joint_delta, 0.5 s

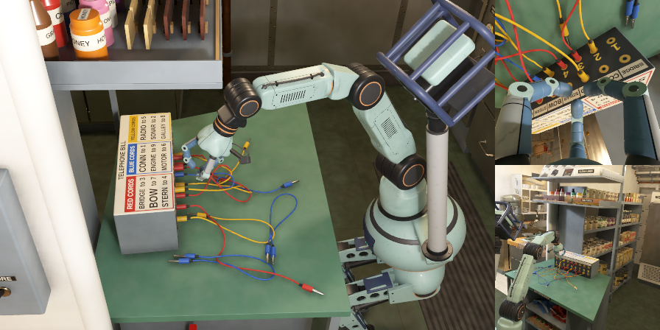R joints -25 12 62 -15 66 -10, 604 196 162, 47 4 -88, 71 57 41, 18, tips 0 -16 133, 15 9 133, -15 8 132. Torso joints 47. Base. Camera 521 1277 1112, -4 -76 -65, -100 3 2

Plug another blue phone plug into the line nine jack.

R500499499519512466510t500495500i504503500m495504500
